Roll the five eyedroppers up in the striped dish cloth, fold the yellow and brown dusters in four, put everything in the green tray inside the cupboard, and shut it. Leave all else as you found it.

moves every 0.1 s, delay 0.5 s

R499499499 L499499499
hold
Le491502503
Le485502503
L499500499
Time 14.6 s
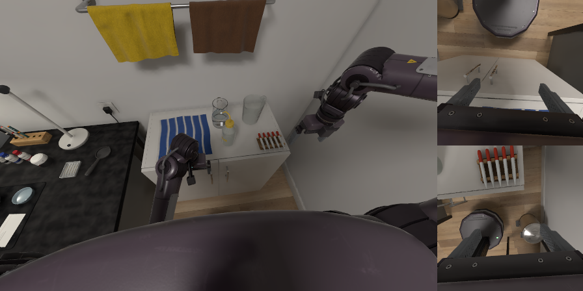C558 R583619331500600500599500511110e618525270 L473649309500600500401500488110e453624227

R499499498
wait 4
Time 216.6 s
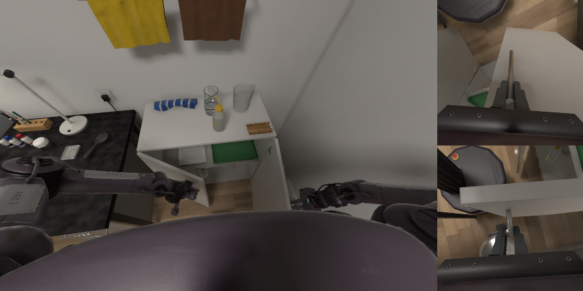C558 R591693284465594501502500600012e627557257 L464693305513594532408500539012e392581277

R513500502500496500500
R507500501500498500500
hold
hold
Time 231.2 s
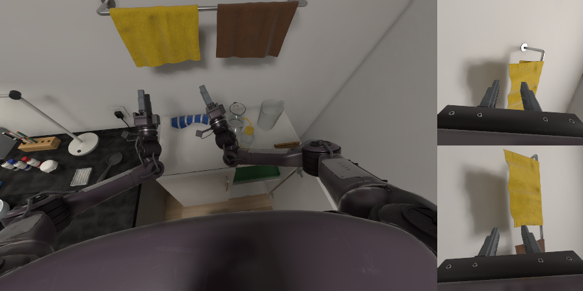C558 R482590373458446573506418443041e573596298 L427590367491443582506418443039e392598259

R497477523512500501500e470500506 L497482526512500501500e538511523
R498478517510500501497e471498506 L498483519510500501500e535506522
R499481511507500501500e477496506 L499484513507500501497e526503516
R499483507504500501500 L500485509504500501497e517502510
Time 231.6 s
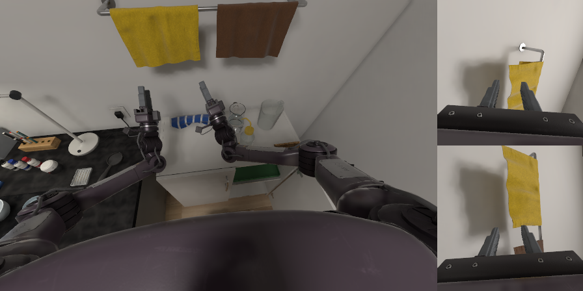C558 R482587378458441569507422438041e571597299 L427588373492437577507422437039e396600261

R498484506 L500485506
R497484506501500500497 L500485506
R497486505 L499485505
R497488503 L500486504
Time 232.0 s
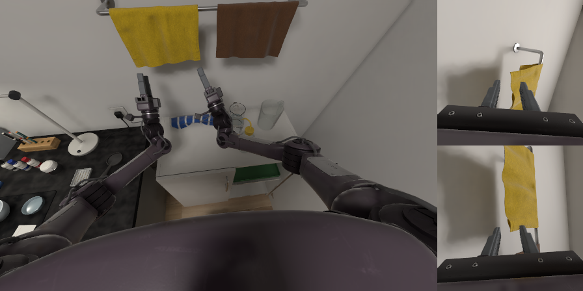C558 R480578387459430558508434426035e560597300 L425581383493425566508434425035e411605269

R499491501 L501491501
hold
L501498498
hold
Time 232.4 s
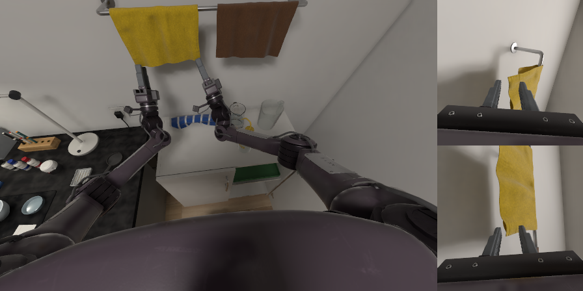C558 R479571391459428556508436424032e556594303 L425575387493423564508436424033e414604273

hold
hold
R501498499500500500493 L501497500500500500493
R500498499 L501495502
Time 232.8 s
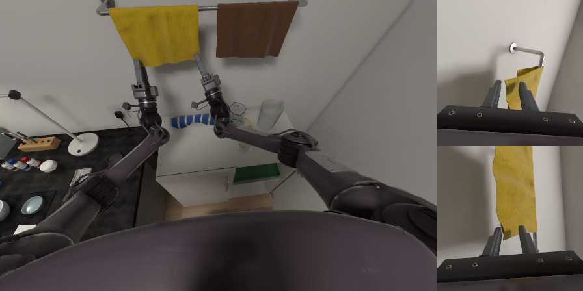C558 R478569392459428556508436424032e556592304 L425572388493424564508436424033e413603273

hold
R501498499
L501499498500500500493
R501498498500500500493
R501499498 L501499498500500500493
R501499498500500500493
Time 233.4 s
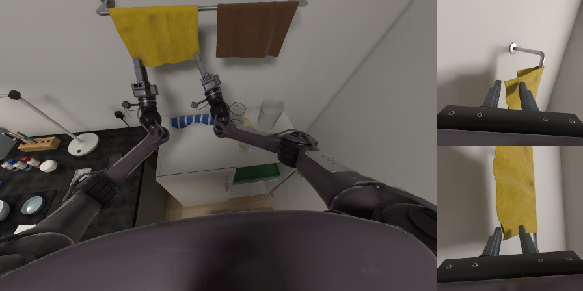C558 R478569392459428556508436424032e556592304 L425571389493424564508436424027e413603274

L500499499501500500496
R501499499500500500496
L501498498500500500497
R501499498500500500497
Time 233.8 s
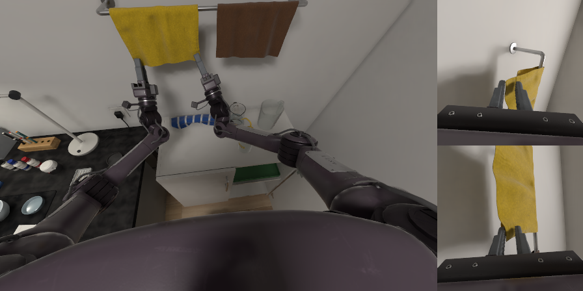C558 R478569392459428556508436424018e556592304 L425571389493424564508435424012e413603274

hold
hold
L501499499500500500497
hold
